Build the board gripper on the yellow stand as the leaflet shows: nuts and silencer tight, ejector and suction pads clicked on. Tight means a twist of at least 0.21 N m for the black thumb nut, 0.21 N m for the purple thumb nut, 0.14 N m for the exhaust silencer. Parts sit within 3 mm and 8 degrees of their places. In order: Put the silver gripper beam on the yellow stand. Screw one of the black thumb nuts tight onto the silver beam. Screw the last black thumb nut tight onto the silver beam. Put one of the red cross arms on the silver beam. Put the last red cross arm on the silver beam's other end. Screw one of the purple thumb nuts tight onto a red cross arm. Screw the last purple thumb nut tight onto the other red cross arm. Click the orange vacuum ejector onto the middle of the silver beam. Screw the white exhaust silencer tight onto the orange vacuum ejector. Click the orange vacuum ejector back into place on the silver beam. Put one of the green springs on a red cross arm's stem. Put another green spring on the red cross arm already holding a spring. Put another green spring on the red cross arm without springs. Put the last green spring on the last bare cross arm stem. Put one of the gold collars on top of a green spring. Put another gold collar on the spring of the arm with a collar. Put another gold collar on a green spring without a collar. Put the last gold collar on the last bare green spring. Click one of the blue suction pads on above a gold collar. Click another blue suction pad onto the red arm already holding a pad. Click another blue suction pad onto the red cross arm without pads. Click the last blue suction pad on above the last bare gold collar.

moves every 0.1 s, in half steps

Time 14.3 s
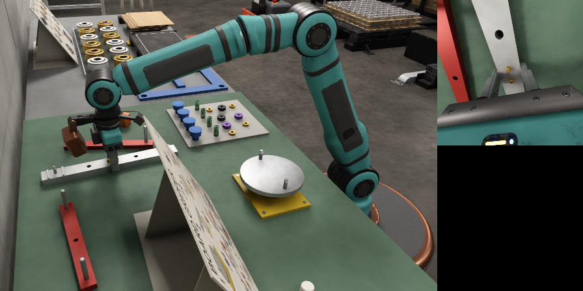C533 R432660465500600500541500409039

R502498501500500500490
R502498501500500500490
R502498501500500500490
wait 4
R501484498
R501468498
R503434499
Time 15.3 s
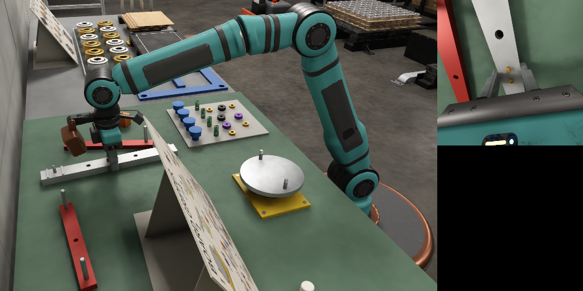C533 R432659465501600500541500409040

R503398499
R502366501
R502352501
R502348501
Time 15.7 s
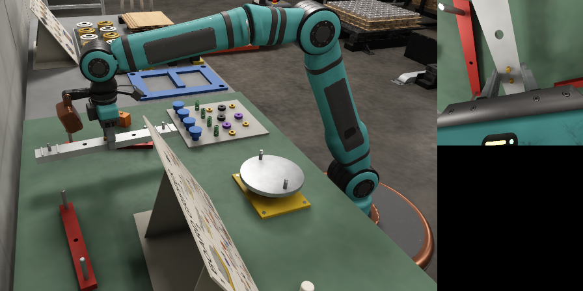C533 R432639465501600500541500409040

R503348499
R503348499
R503348499
R503348499
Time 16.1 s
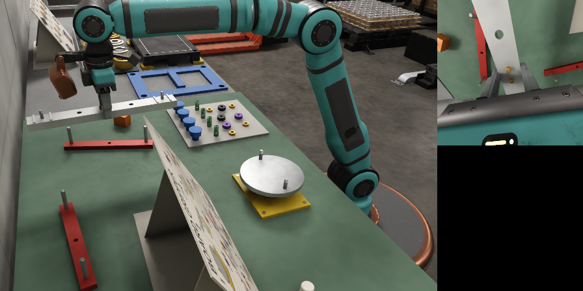C533 R432616465501600500541500409040

R507350499499498502500
R524354496499490502500
R548364491499482502500
R581392483500468500500
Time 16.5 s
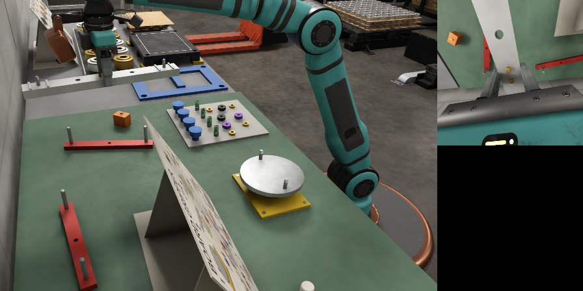C533 R436594464500600500547500412040

R608422477500458500500
R629454472500450500500
R640474470500448500500
R644488470500446500500
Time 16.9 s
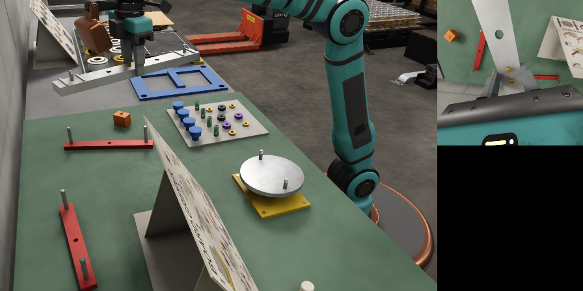C533 R456587459500600500570500428040

R644494472500446500500
R644494472500444500500
R644494472500444500500
R645494472500444500500
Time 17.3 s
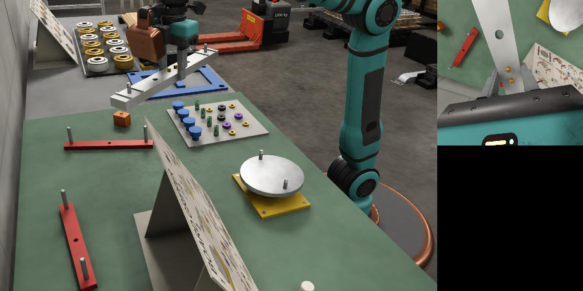C533 R476588455500600500587501451040

R645494472500444500500
R643494472499446498500
R643494471499446498500
R643494471499446498500
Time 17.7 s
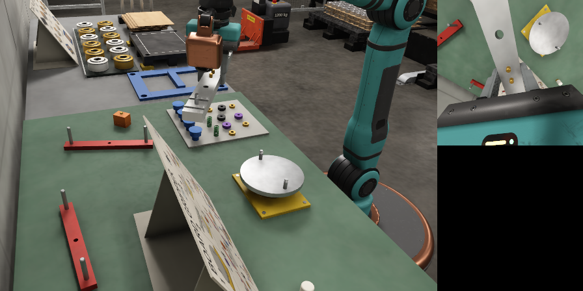C533 R502588450500600500599500485040

R643496472500444500500
R644496472500444500500
R639502474500446500500
R629518475500450498500
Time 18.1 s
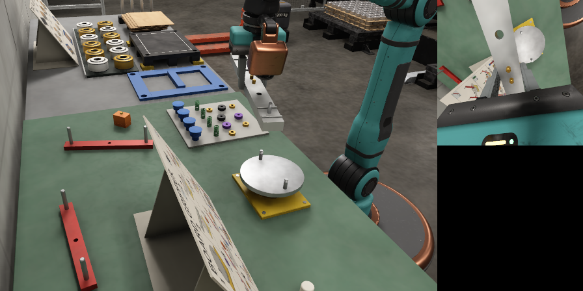C533 R525589445499600501599501516040

R614536479498456498500
R587560483498466498500
R561574488498476499500
R536584493
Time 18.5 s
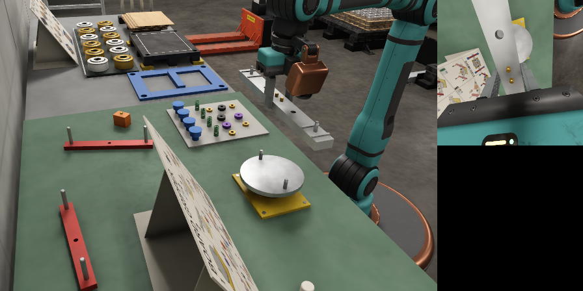C533 R538599442500600500594500535040

R520586497500494500500
R511584500
R506582500
R502582501
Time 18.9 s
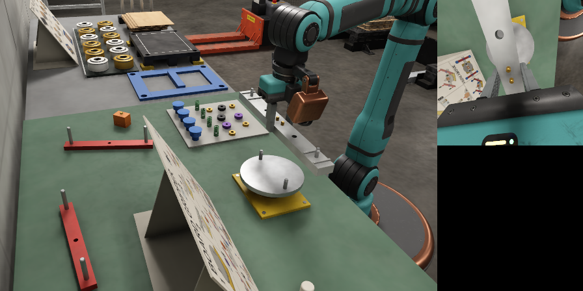C533 R540614442500600500593500536040

R502582501
R501584503
R501580503
R501568503
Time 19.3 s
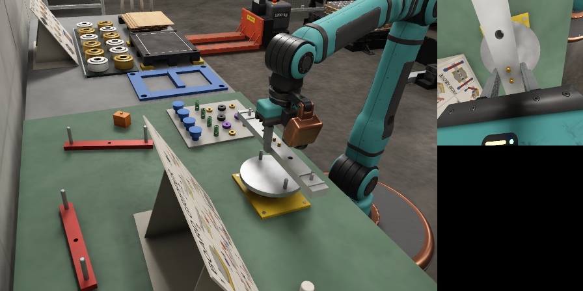C533 R540629442500600500593500536040

R502550501
R502528501
hold
hold
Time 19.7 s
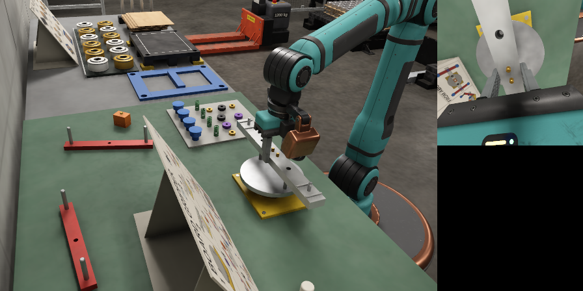C533 R540635442500600500593500536040

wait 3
R501492503
hold
hold
R501500503
R500508504
R500516504
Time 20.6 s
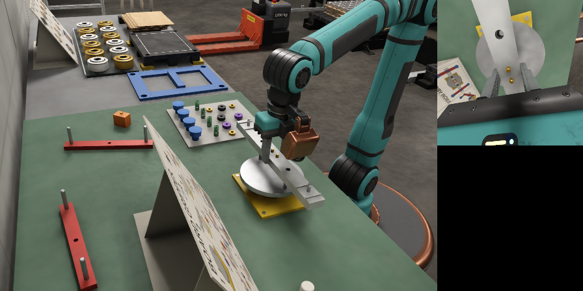C533 R540636442500600500593500537040

R503520503
R503520503
R502518501
hold
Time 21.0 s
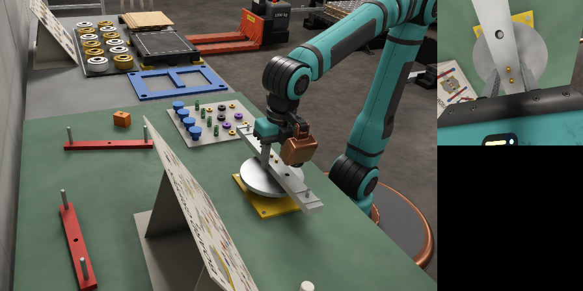C533 R540640442500600500593500536040

R502502501
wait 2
R502496501
R502492501
R502496501
R502500501
hold
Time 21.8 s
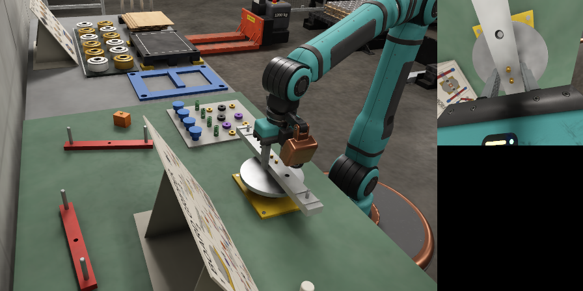C533 R540640442500600500593500536040

hold
hold
hold
R502502501
R501510503
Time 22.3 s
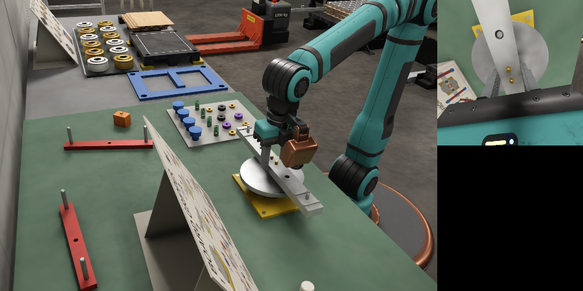C533 R540641442500600500593500536040

R501516503
R501518503
hold
hold
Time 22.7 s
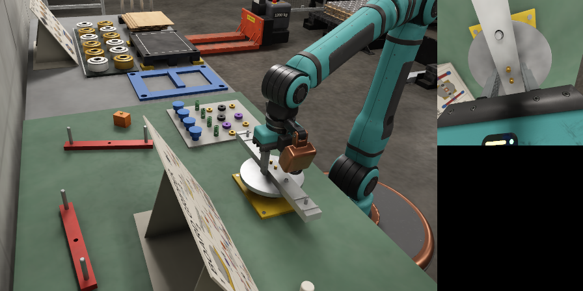C533 R540645442500600500593500536040

hold
hold
R500500500500500500516
hold
hold
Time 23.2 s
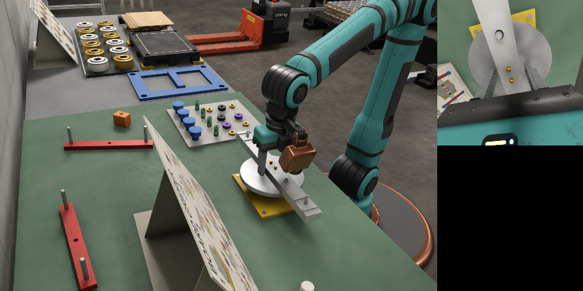C533 R540645442500600500593500536056

hold
hold
hold
R501486503
R500470504
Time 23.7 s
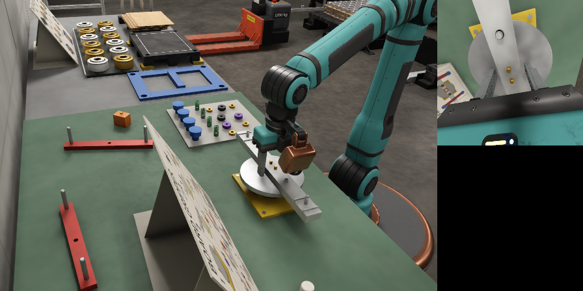C533 R540645442500600500593500536056

R499442514500502500500
R492422531500508500497
R482424564500516500500
R470442596500524500500
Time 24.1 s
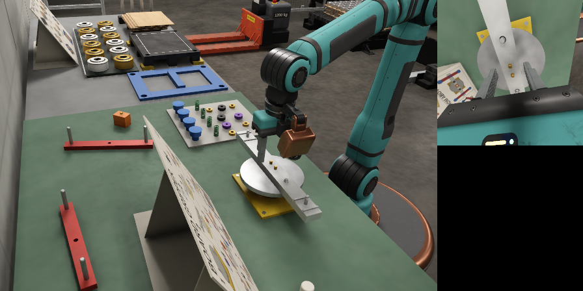C533 R538634446500600500594500533053

R462470620500528500500
R457490631502532501500
R456500637502534501500
R457506638502534500496
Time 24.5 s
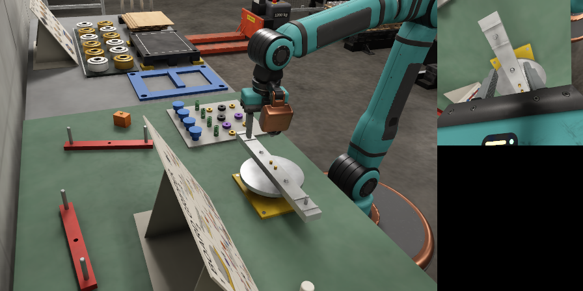C533 R532631466500600499599500517053

R455508638502534500500
R456508638502534500500
R455508639502534502500
R455506639502534502497
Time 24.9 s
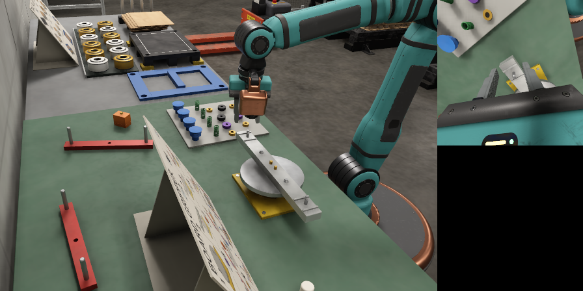C533 R525632485501600499600499501049

R456508639502534502500
R457508639502534500500
R455508640502534500500
R455510639504534499497
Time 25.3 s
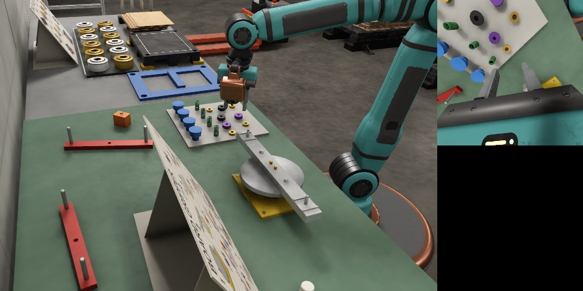C533 R518633506500600499598500482046

R457518636504532501500
R460534626502530501500
R468558602502524501500
R479576573503518501500
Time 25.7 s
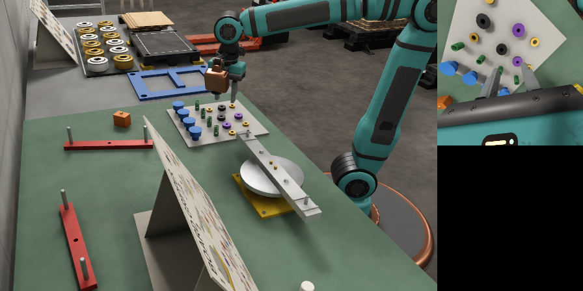C533 R510638529500600499593500463043

R488574541
R496560521
R501536506
hold
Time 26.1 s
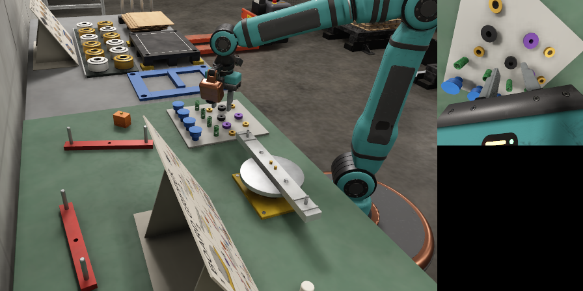C533 R509649535500600500591500459043

R502504499500500500500
hold
hold
hold
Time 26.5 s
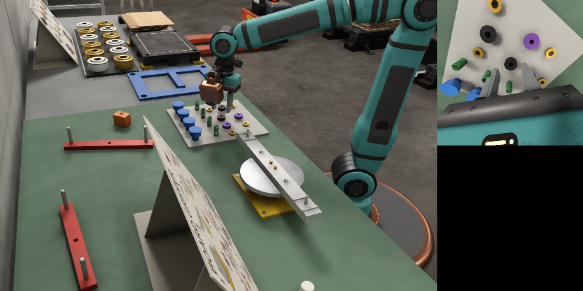C533 R509650534500600500591500459043

hold
hold
R504498498
hold
hold
R502498499
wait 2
R502506499
R502514499500502500500
R502530499
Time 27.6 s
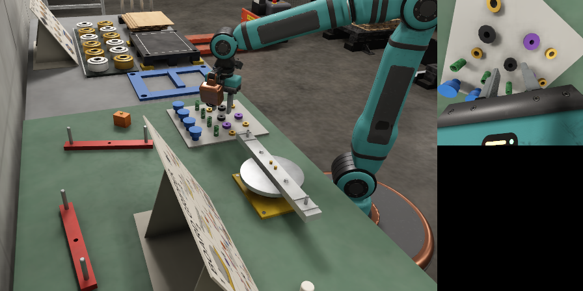C533 R509651534500600500591500459043

R502540499
R504540498
R504532498
R502520499
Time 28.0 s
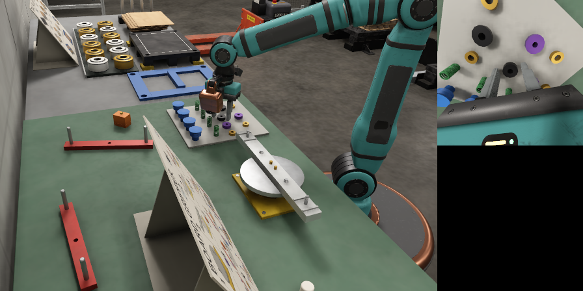C533 R509657534500600500591500459043

hold
hold
hold
R502498499500500500477
